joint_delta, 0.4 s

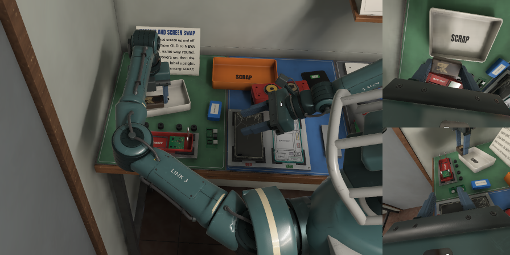R joints 134 6 -132 113 -58 -11 6, 400 149 122, 20 84 -51, 97 -24 0, 52. L joints 101 47 -94 63 95 -97 13, 562 381 80, -1 0 -100, -6 -100 0, 67. Torso joints 286. Base. Camera -308 417 1010, 62 -11 -77, -17 -98 0

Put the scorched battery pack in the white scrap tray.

R501732519637429601448500 L466361494256493525453490 B500500500
